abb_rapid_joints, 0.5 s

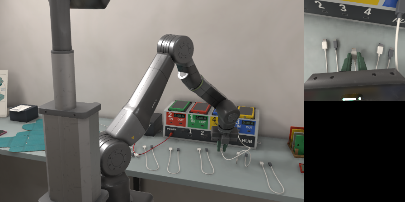R joints 34 48 76 28 42 -67, 569 -324 35, 41 11 -91, 25 -97 0, 15. Torso joints 451. Base. Camera -848 -440 641, 92 29 -27, 31 -95 1
MoveAbsJ [33.7,48.0,75.9,28.1,42.4,-67.0], vmax, fine, tool0;
g_MoveTo 14.9;
Set_torso [451.4];
Set_base [0.0,0.0,0.0];

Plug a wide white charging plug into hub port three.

MoveAbsJ [24.3,48.1,74.1,18.2,36.4,-39.1], vmax, fine, tool0;
g_MoveTo 0.4;
Set_base [0.1,0.0,0.0];
